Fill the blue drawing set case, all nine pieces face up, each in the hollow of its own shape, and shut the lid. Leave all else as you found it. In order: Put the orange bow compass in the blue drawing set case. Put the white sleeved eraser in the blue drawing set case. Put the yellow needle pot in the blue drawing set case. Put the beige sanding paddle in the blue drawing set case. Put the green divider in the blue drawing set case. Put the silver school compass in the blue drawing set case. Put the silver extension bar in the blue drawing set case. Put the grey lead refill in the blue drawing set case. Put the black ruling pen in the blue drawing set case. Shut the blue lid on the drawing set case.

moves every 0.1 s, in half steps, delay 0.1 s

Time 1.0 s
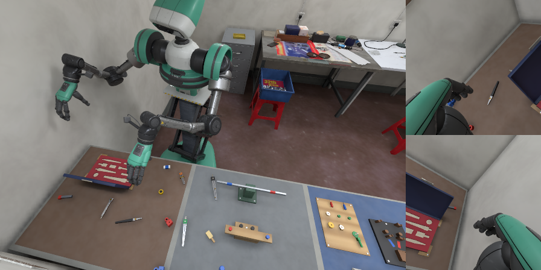C548 R356646416500600501456501410096t515488623i521606624m504606625r487607622l472604602e368651502 L443664347501600500543499590096t515512623i521394624m504394625r487393622l472396602e514660408

hold
R500492500 L500492500
R502476501e496474505 L502476501e491484508
R502462501e497454510 L502460501e487468518
R499454502e500444513 L499454502e488456519
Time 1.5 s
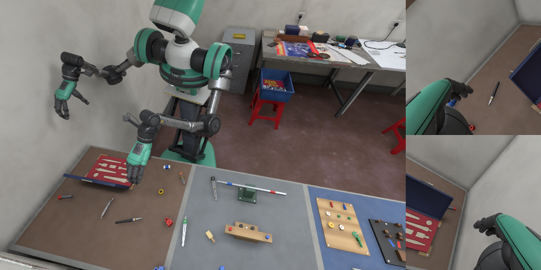C548 R356642416500600501456501410096t515488623i521606624m504606625r487607622l472604602e368649502 L443661347501600501543499590096t515512623i521394624m504394625r487393622l472396602e513659408

R500464503e502452511 L500466503e491460518
R500478500e500466510 L500478500e491474516
R500496497e500484507 L501496498e493492510
hold
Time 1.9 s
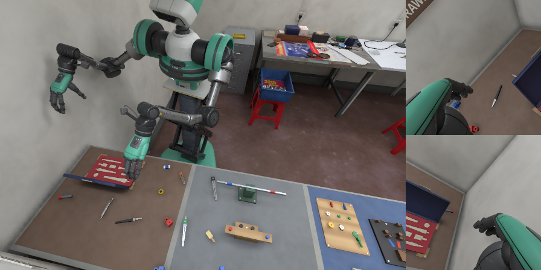C548 R356635416500600501456500410096t515488623i521606624m504606625r487607622l472604602e368638505 L443654347501600501543499590096t515512623i521394624m504394625r487393622l472396602e511650412

hold
hold
hold
L524494505e530502490
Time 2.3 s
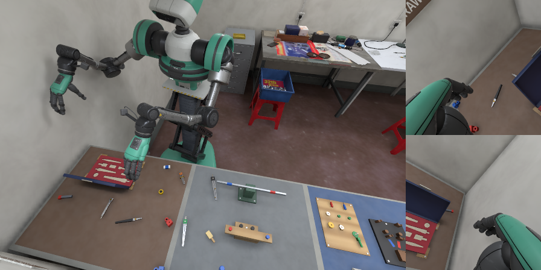C548 R356636416500600501456501410096t515488623i521606624m504606625r487607622l472604602e368638505 L443655347501600501543499590096t515512623i521394624m504394625r487393622l472396602e510651412

L552492511e566502482
L584490515e590508487
L607486520e592516504
L622486524
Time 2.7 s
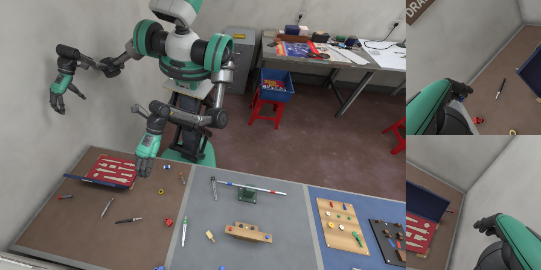C548 R356636416500600501456501410096t515488623i521606624m504606625r487607622l472604602e368638505 L456653349501600500543500590096t515512623i521394624m504394625r487393622l472396602e522651410

L625484526
L626484525500500500500
L626484525
L629484524
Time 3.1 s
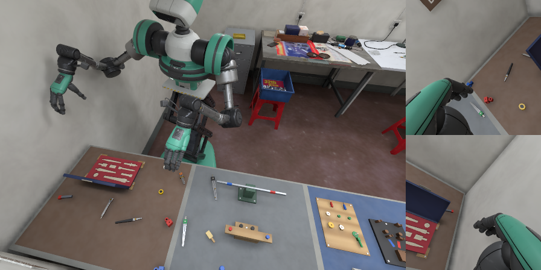C548 R356636416500600501456501410096t515488623i521606624m504606625r487607622l472604602e368638505 L482650355500600499543501590096t515512623i521394624m504394625r487393622l472396602e541656416

L628484526
L624484525
L613486522e574490545
L590488517e565486536
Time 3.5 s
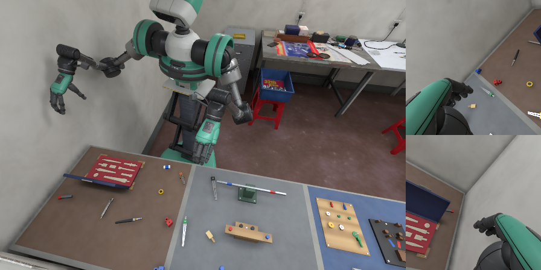C548 R356636416500600501456501410096t515488623i521606624m504606625r487607622l472604602e368638505 L508646360499600499543501590096t515512623i521394624m504394625r487393622l472396602e557657425

L563490512e548486526
R500500500 L534496505e526492515
L512498501
hold
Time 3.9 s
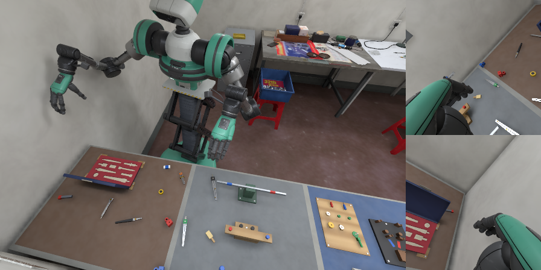C548 R356636416500600501456500410096t515488623i521606624m504606625r487607622l472604602e368638505 L520645362500600499543501590096t515512623i521394624m504394625r487393622l472396602e567655432

hold
hold
Ri499500500m500493500r500499500
Ri497500500m500467494r500480501l501492504
Ri495500500m501444473r501448487l503463506
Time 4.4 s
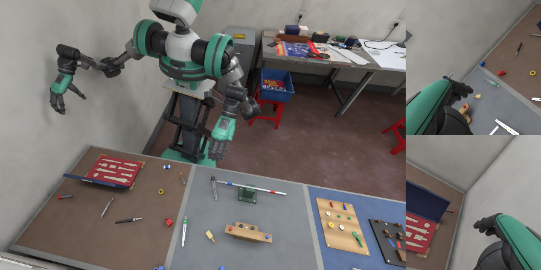C548 R356636416500600501456501410096t515488623i521606624m504605625r487606622l472604602e368638505 L520645362500600500543500590096t515512623i521394624m504394625r487393622l472396602e568654432

Ri495500500m502449457r502437457l507439486
Rm501472460r502457447l506446460
Rm501492478r502485460l505472455
Rm501497493r501499486l501496473
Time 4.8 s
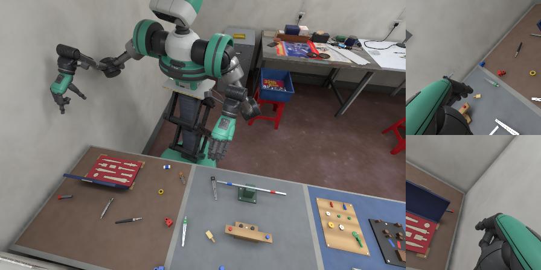C548 R356636416500600501456501410072t515488623i516605624m505545586r489541584l478543590e368638505 L520645362500600500543500590096t515512623i521394624m504394625r487393622l472396602e568654432

Rm500499494r500500498l500500491
Rr500500498
R502502501500498500500r500501497l500500498
R507516500500488500500r500500498
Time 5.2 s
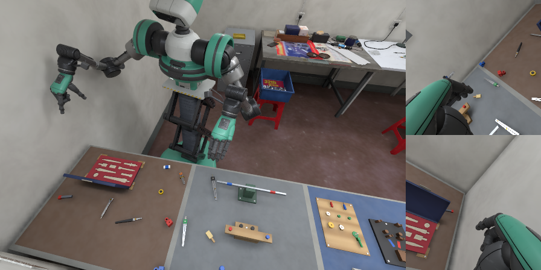C548 R356636416500600501456501410072t515488623i515605624m506543575r490540569l479538563e368638505 L520645362500600500543500590096t515512623i521394624m504394625r487393622l472396602e568654432

R514534501500476500500r500500499l501500498
R523556500500462500500r500500499l500500498
R530572497498452499500t500503501i500492502
R534582498498444499500t500508502i500486502
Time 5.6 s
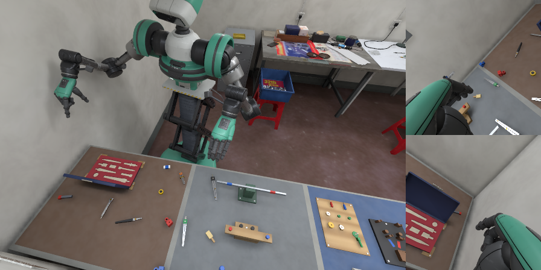C548 R359643416500600501472501404072t515488623i515605624m506543574r490540567l479539561e369641509 L520645362500600500543500590096t515512623i521394624m504394625r487393622l472396602e568654432

R536586499498440499500t500511501i500484497
R537588498498440499500t500511501i500488494
R537588498501440498500t500509498i500490486
R537588498501438498500t500509493i501489485
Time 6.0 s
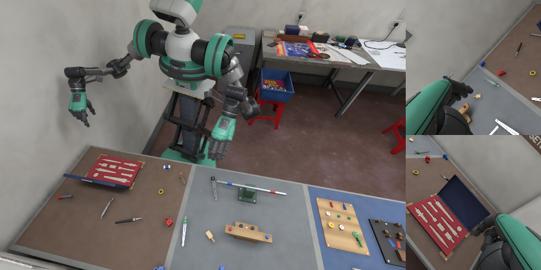C548 R367661415501600500515500401051t515499625i515587622m506543574r490540566l478539560e373646514 L520645362500600500543500590096t515512623i521394624m504394625r487393622l472396602e568654432

R537588498498438499500t500511486i501490489
R537588498498440499500t500511484i501490495
R537586498500440500500t500511488i501490499
R535582496500442500500t501512494i500495500
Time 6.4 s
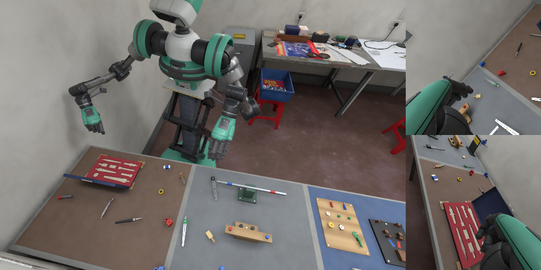C548 R375680415502600501557500418031t516513612i516574608m506543574r490540566l478539560e376649511 L520645362500600500543500590096t515512623i521394624m504394625r487393622l472396602e568654432

R532576497500446500500t502511498i501495500
R524560498500458500500t501507500i500499500
R516540499500470500500t500500499i501495498m500500499r500500499l501501499
R510520500500484500500t499495500i500498500m500500501r500500501
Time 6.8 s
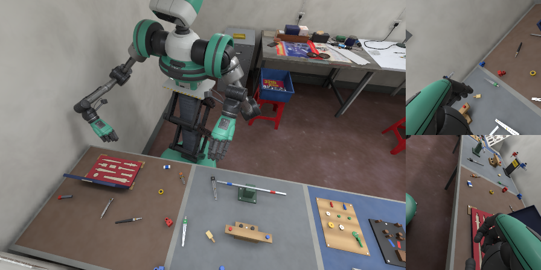C548 R381697414502600502584500445015t517525607i517567608m506543574r490540566l478539560e379652503 L520645362500600500543500590096t515512623i521394624m504394625r487393622l472396602e568654432

Rt500501500r500500501
hold
Rl500499501
Rt500502499i500497499m500501500r500500499l500499500
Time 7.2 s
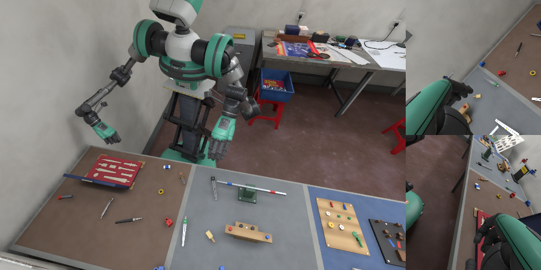C548 R383699414502600502588500452014t517525607i517566608m506543574r490540567l479540559e379652502 L520645362500600500543500590096t515512623i521394624m504394625r487393622l472396602e568654432

Rt501502500i499500500 B500501506
Rt501504499i501496499m500500499l500500499 B500503516
Rt501501500i500501500m501500500l500501500 B500504529
Rl500500501 B500506540
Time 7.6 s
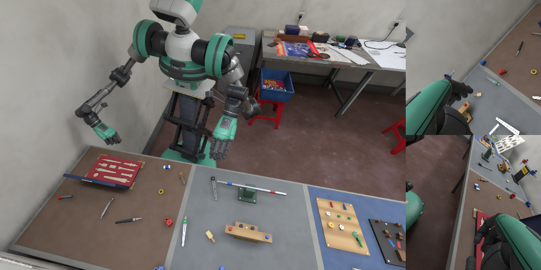C548 R384699412502600502588499453011t517528606i518565608m506544574r490540566l479539559e380652499 L522645363500600500541500591096t515512623i521394624m504394625r487393622l472396602e569654433

Rm500500501l500500501 B500508550
R500500500 B499509559
B499510566
B499511572
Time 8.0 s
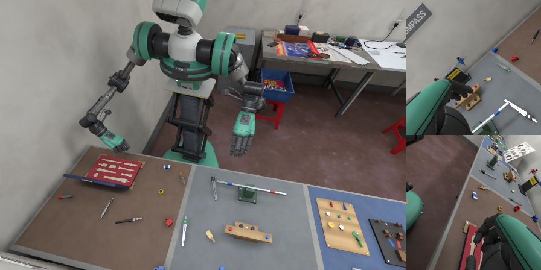C548 R399699397501600502594500466011t518528606i518566607m506543574r490540566l479539560e382652483 L543645369500600500528500596096t515512623i521394624m504394625r487393622l472396602e580654445

B499511576
B499511578
B500512578
B500512577
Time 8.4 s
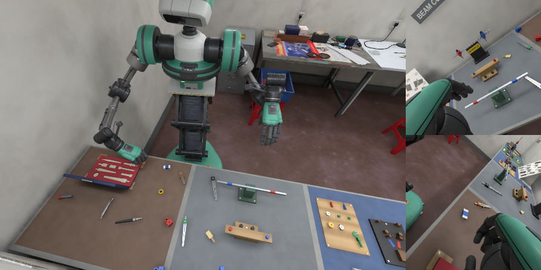C548 R427699380501600503599500488011t518528606i518566607m506543575r490540566l479539560e391652460 L574645384500600500506500600096t515512623i521394624m504394625r487393622l472396602e592654466

B499511574
B499510568
B499509561
B500508552
